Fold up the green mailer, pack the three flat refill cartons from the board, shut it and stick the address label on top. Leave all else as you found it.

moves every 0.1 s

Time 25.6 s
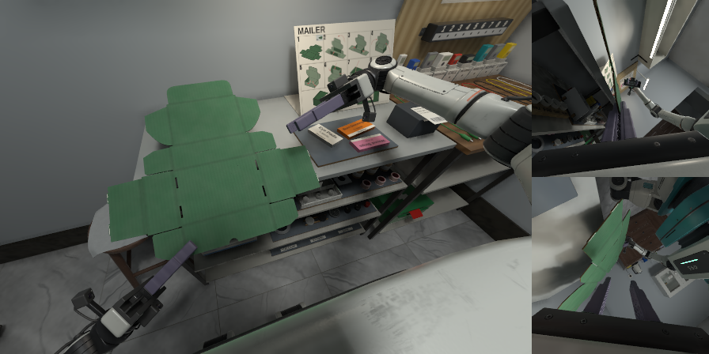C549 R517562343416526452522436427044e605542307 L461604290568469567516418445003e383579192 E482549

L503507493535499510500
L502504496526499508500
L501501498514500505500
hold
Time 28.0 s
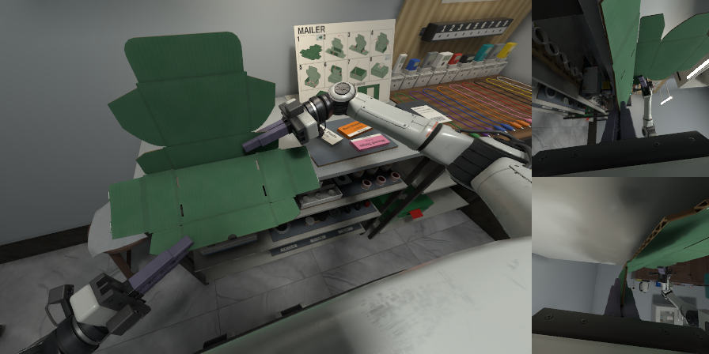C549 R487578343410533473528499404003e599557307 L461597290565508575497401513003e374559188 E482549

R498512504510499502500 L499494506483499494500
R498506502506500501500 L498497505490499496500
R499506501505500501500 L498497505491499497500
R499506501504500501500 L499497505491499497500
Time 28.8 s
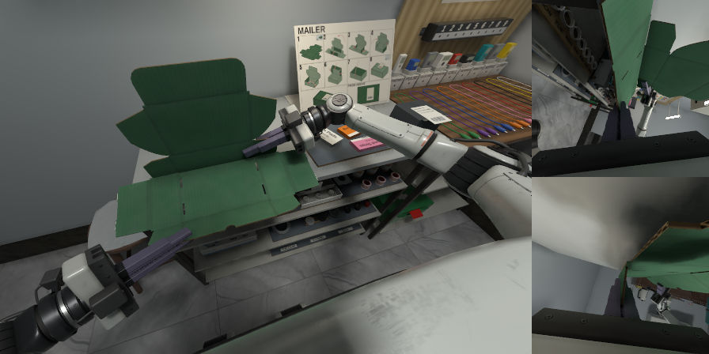C549 R486583345409534478528515405003e599561305 L460594293567524571487410542003e371550191 E482549

R498506501504500501500 L499497505491500497500
R498505501504500501500 L499497505491499498500
R498504501 L500497504492500498500
R499503501501500501500 L498499505493500498500
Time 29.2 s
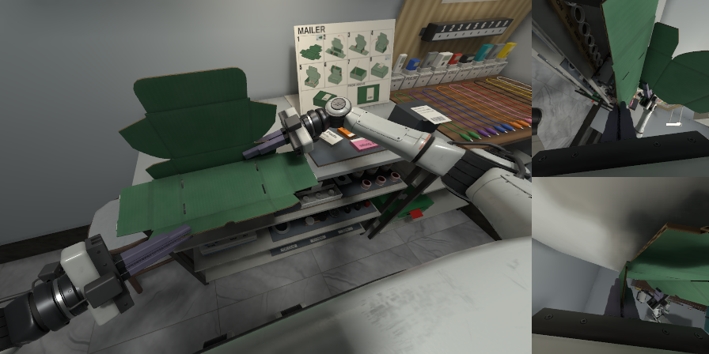C549 R486585346408534479529519406003e599562305 L460593294567529568484416552003e369546195 E482549

R499502501501500501500 L499498505493500498500
R499502500 L500498504493500498500
R498502499501500500500 L499498504493500498500
R498502500 L499498504493500498500
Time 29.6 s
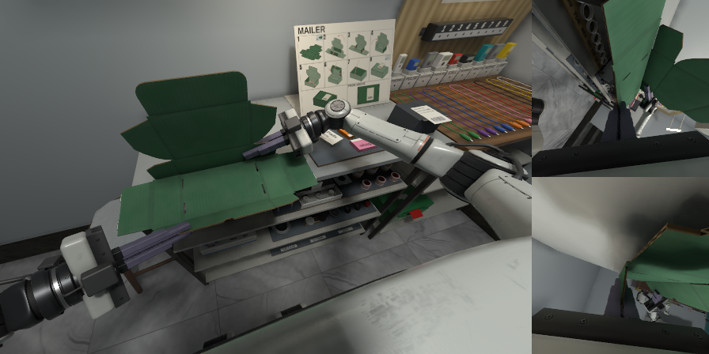C549 R486587347408534480528520406003e598563305 L459593295568533565481422560003e368539200 E482549

R498502500501500501500 L499498504493500499500
R499502500501500501500 L499499504493500499500
R499502500 L500499504493500498500
R499503500501500500500 L499499504493500498500e500486512
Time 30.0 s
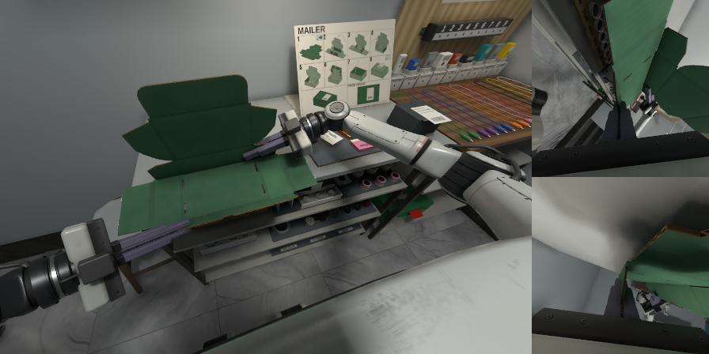C549 R486588347408534480528522407003e598564305 L459592297570538561478431569003e368532206 E482549

R498503500 L499498504494500499500e501487511
R499502500501500501500 L499498504494500499500e501488510
R499502500 L499499504493500499500e501487510
R499503500501500500500 L499499504493500498500e501490509
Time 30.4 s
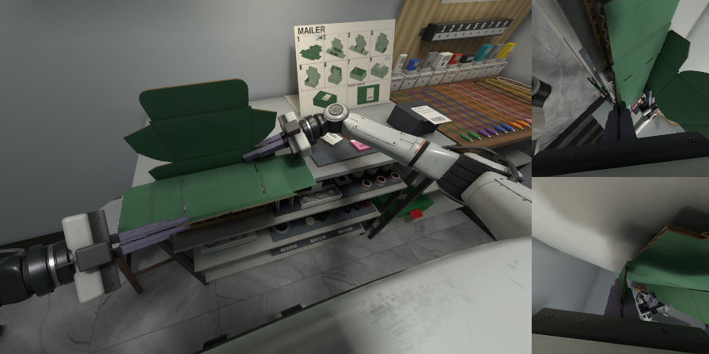C549 R485589348408533480528523407003e598564305 L458591298571542557477438575003e368526209 E482549

R499503500 L500499504493500498500e501491509
R499503500500500500500 L499498505488500497500e503487514
R499503501498500500500 L498498508481500495500e505479522
R499503502497500499500 L497499510477500494500e507478527
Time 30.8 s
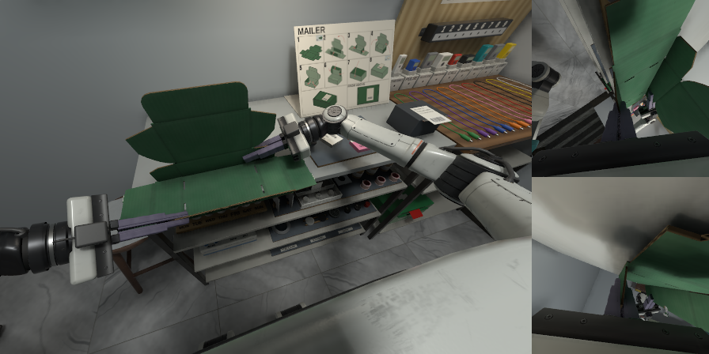C549 R485591348408533480528522407003e597565305 L458590300574549547473458586003e369521215 E482549

R498503502497500499500 L498499510476500493500e508483528
R498504503494500498500 L497500512471500491500e509489533
R498502504489500496500 L495502516461501488500e512500546
R498501505487500495500 L495505518453501486500e514517554
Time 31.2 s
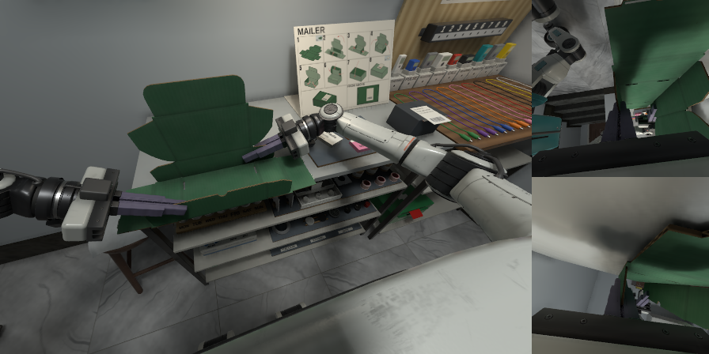C549 R485592349409534475529509405003e593565307 L456589306582554519471509595003e373515230 E482549

R498501504490500496500 L495509518452500486500e516533554
R499500503494501497500 L497509514459500488500e517537546
R500500502 L499507507477500493500e511525526
R500500501500501499500
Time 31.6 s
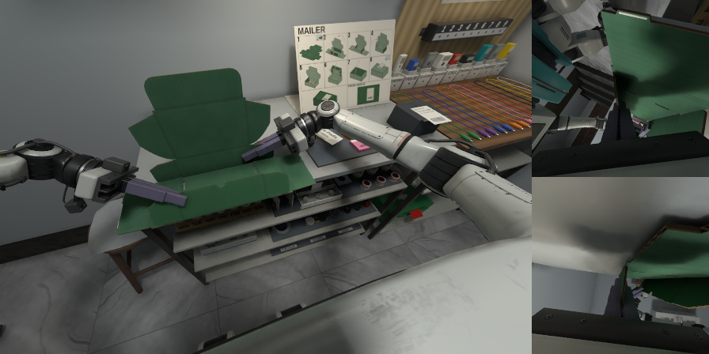C549 R484592350410534472529499404003e590564309 L454590311589545496476556579003e380527248 E482549

hold
hold
R500501501 L503501493516501505521
L504499487533501511500
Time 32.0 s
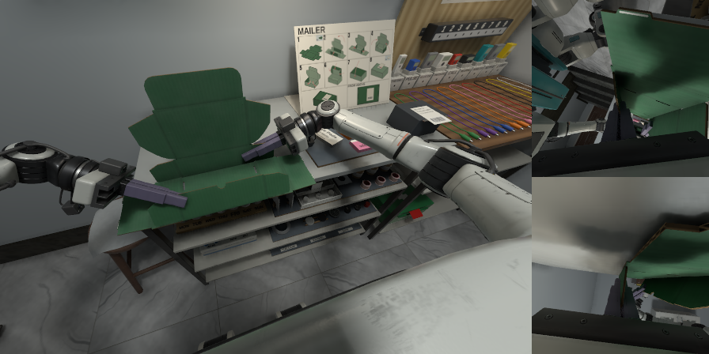C549 R484592350410534472529499404003e590564309 L455590310587549504473541587003e378526245 E482549

L505500484540501513500
L504501485537501511500
L503498492523501506500
L499496496508501503540
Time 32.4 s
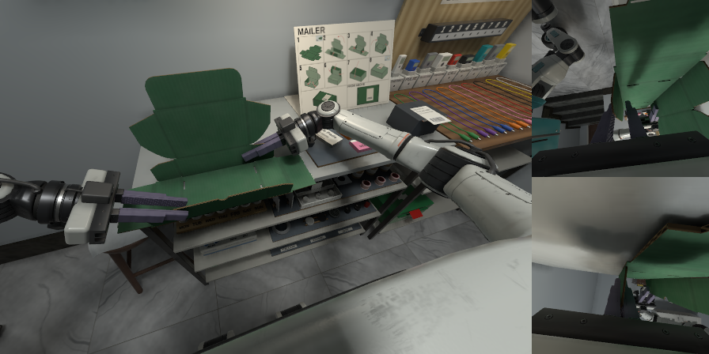C549 R484592350410534473529500404003e591564309 L456589305580554527470497595034e370525226 E482549

L485489495501501501540
L469481491500500500525
L455478494498500499500
L448483502496501499500
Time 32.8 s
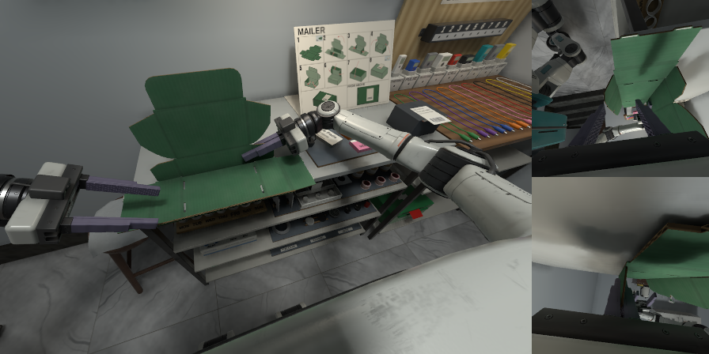C549 R484592350410534473529500404003e591564309 L441582303580555526470498595070e369525216 E482549

L448498517497501499500
L453513531
L465522543e509505546
L481524549e514508553
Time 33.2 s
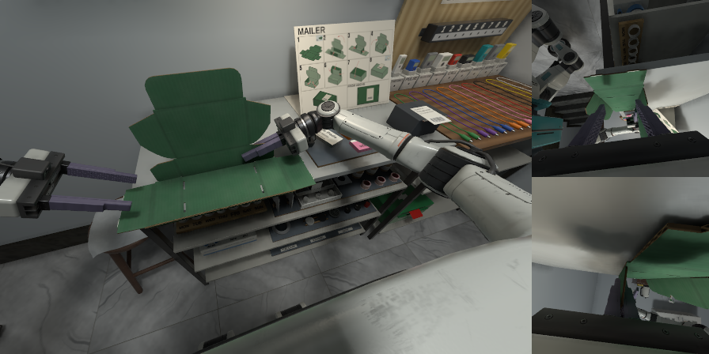C549 R484592350410534473529499404003e591564309 L423587317581554524471500596070e370526226 E482549

L511522542e515508545
L535518527e512504530
L534509502
L523502482
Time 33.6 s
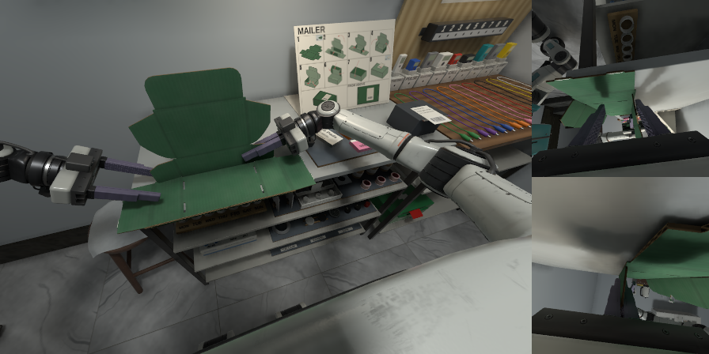C549 R484592350410534472529499404003e591564309 L434593324580555524471500596070e375528239 E482549

L518499476
L522499480
L527500488
L529500495
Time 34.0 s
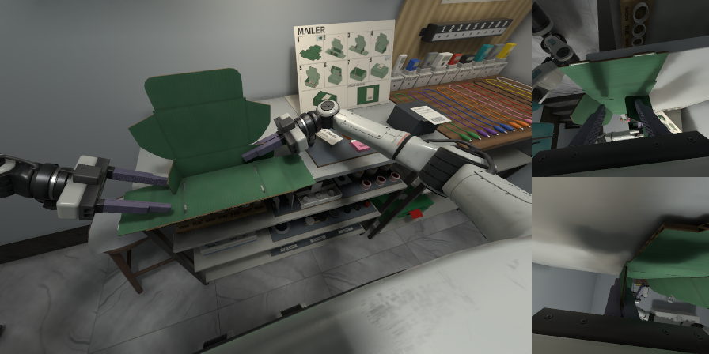C549 R484592350410534472530499404003e590564309 L444592317580555525471500596070e372526233 E482549

L528500502
L524500508
L520500513
L515500517
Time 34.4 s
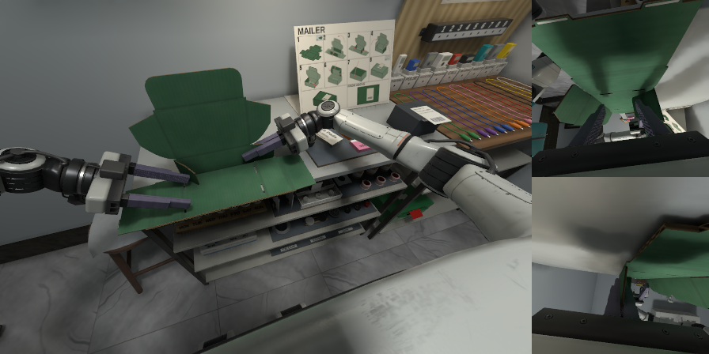C549 R485592350410534472529499404003e590564309 L454592321580555524471500596070e375526239 E482549

L510500520
L506500519
L503500512
L498501502
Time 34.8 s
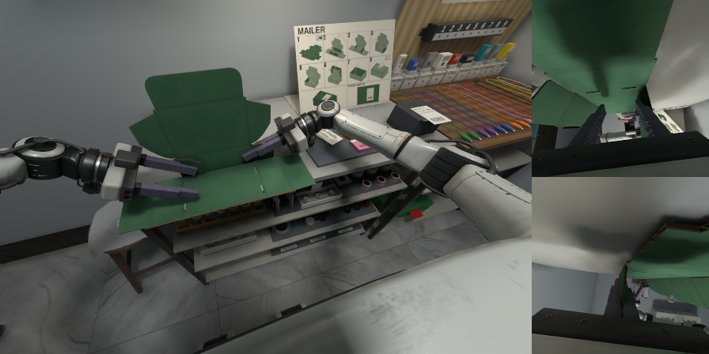C549 R484592350410534473529499404003e590564309 L456592327580555524471500596070e378527245 E482549

L480501485
L461501472
L452500467
L453500467
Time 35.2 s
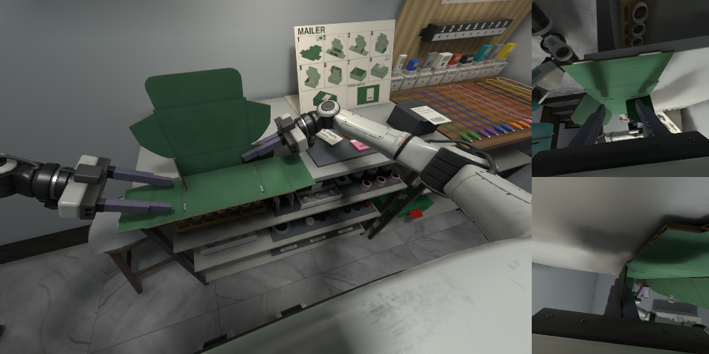C549 R484592350410534473529499404003e591564309 L440593316580554525470500596070e372527233 E482549

L462500461
L475500452
L493500446
L510500445e496514444
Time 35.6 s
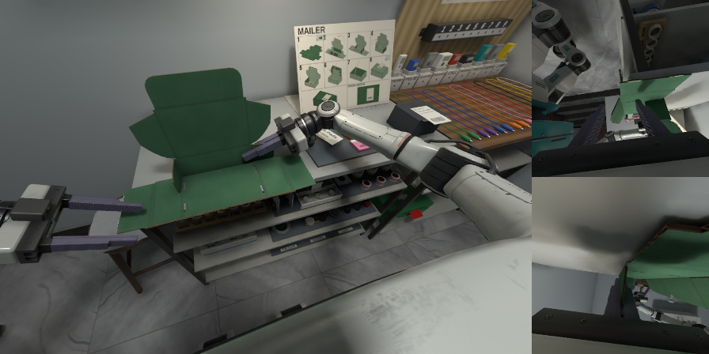C549 R484592350410534473529499404003e591564309 L432593295580554525470500596070e368529211 E482549

L520501445
L524502450
L530501474
L531501501
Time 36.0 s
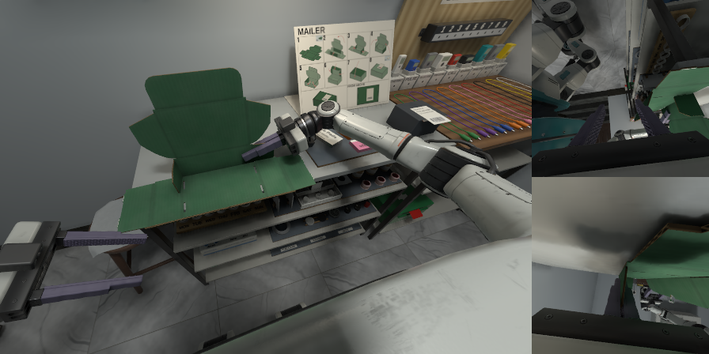C549 R484592350410534473529500404003e591564309 L443593280580554525470500596070e369534193 E482549

L518501518
L503500524
L494498525
L493496525
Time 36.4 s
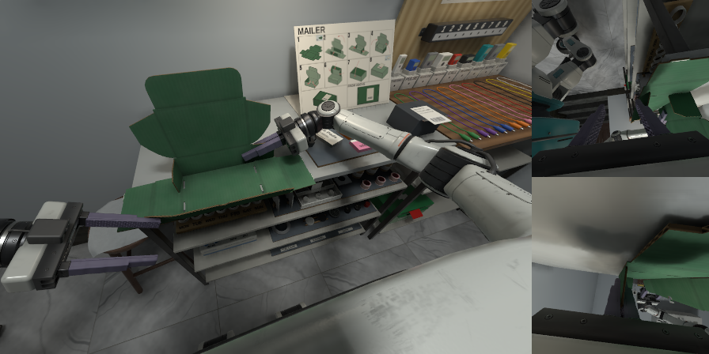C549 R484592350410534473528500404003e591564309 L445593290580554524471500596069e368532205 E482549

L498495526
L504495527
L512496526e503493529
Re499497502 L519497523
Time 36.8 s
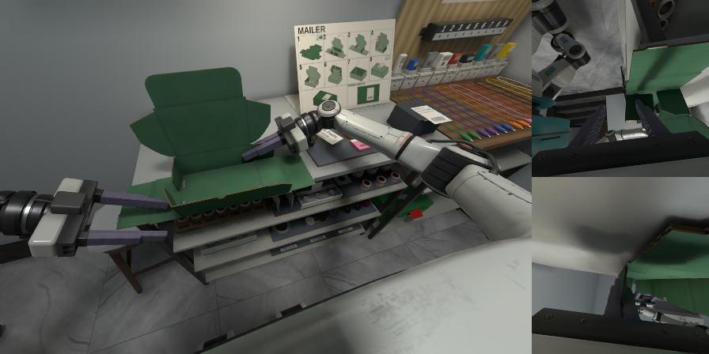C549 R484591350410534474527500404003e591564309 L447591299581554524471501596069e368530216 E482549

L523498516
L525500509
L523502501
L520502499500500500460
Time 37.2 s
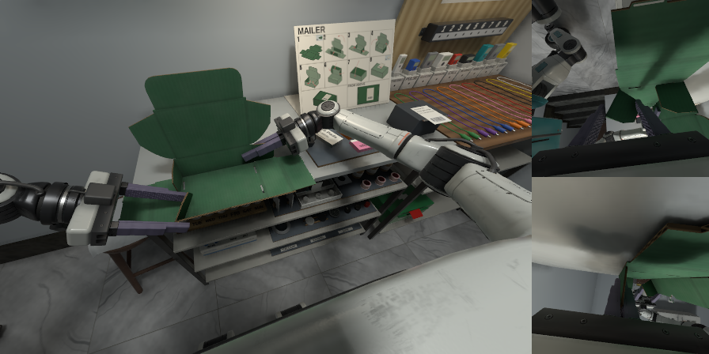C549 R484592350410534472529499404003e591563309 L458591304580555524471500596070e370528225 E482549

L518506506500500500460
L517511514500500500460
L510508512
L503503505
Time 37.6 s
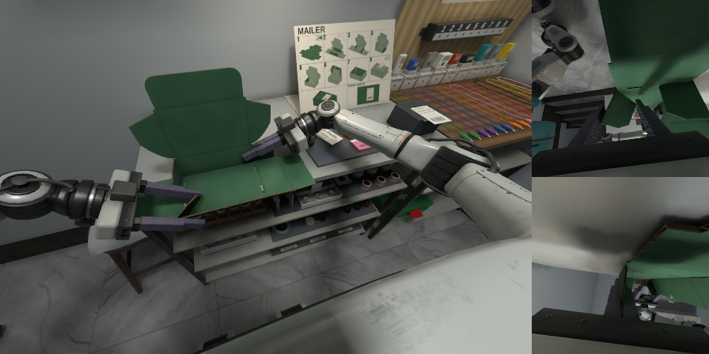C549 R484592350410534473529499404003e591563309 L463594308580555524471500596070e372529232 E482549

hold
hold
L500501501500500500460
L500501500500500499490
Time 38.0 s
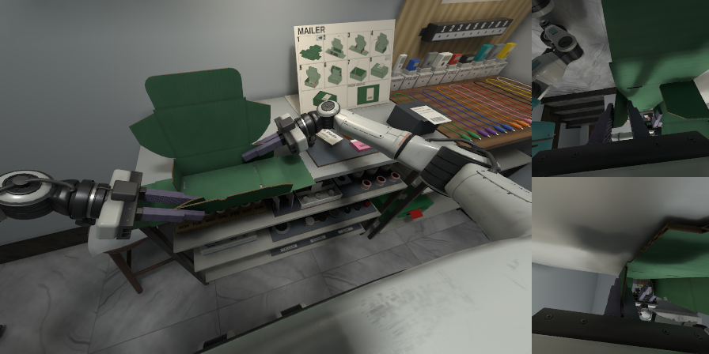C549 R484592350410534473529499404003e591563309 L464594308580554524471500596030e372529233 E482549

L500500500500500500470
L500500500500500500500
hold
hold
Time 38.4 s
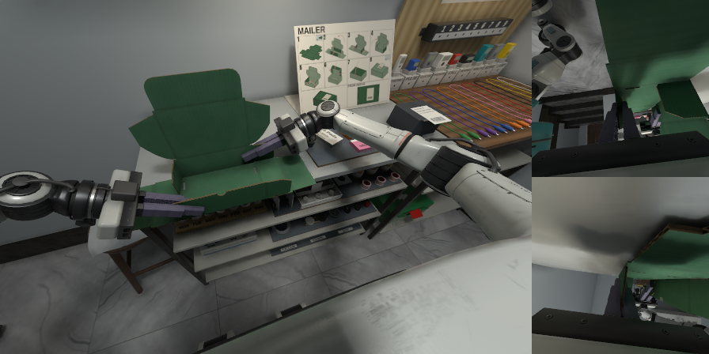C549 R484592350410534473529499404003e591563309 L463594309580554526470500595010e372529232 E482549

hold
L500500498499501500520
hold
hold
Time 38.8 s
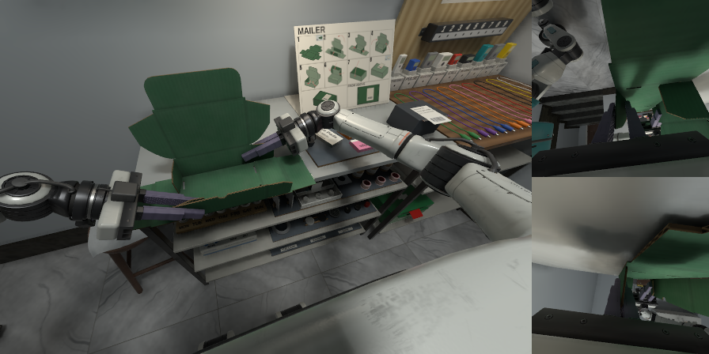C549 R484592350410534473529500404003e591563309 L463594308580554525470500595030e372529232 E482549

hold
L500500500500501500500
hold
hold
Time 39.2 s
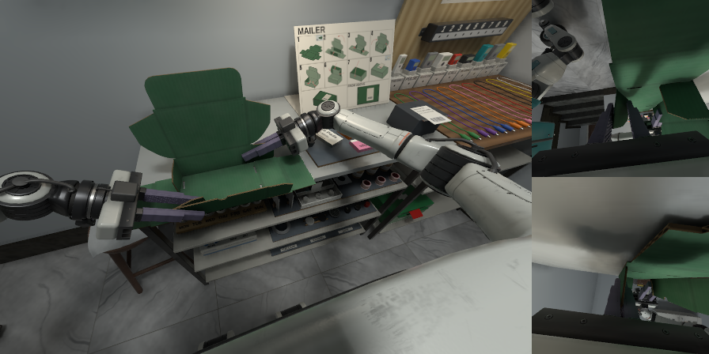C549 R484592350410534473529499404003e591563309 L463594308580554525471500596030e372529232 E482549

L476498497501499500540
L453497492502498499500
L447497479502497499500
L455500467502496499500
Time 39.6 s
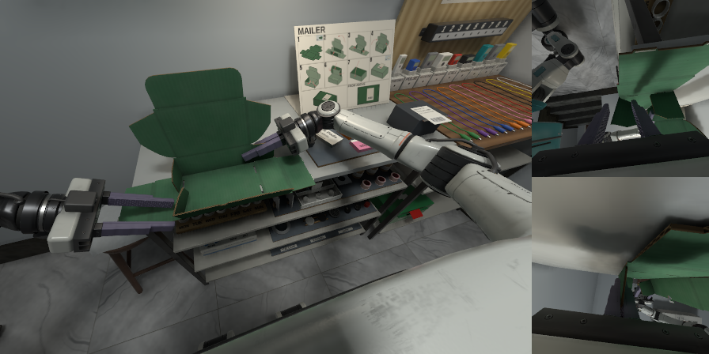C549 R484592350410534473528499404003e591563309 L446593302580553529467498594062e369531219 E482549

L464503458503496499500
L469507454503497500500
L471518458502497500500
L472528469502496499500
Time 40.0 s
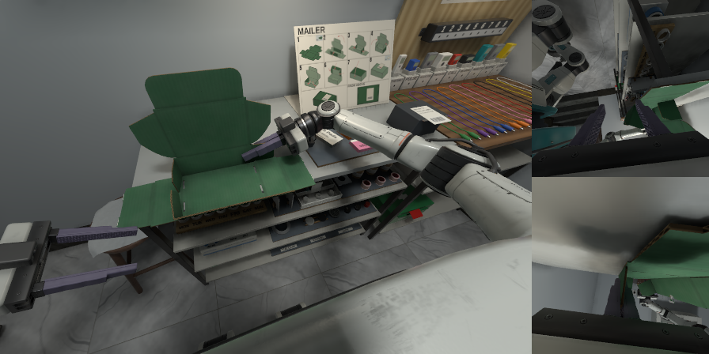C549 R484592350410534473528500404003e591563309 L432599284578551536461494592070e369535193 E482549

L476532495502496499500
L481526518503496499500
R500501501497499498500 L489502519
R500501502494499497500 L497476509
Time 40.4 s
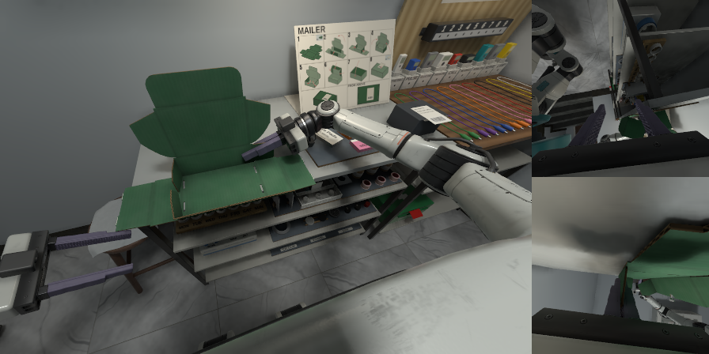C550 R484592350410534472528496404003e590563309 L425604288577548541457492590070e369536194 E482549

R499500501493500497500 L502460507
R499501501494499497500 L505457510500500501528
R500500500496498498500 L514457510
L523459509500500500540
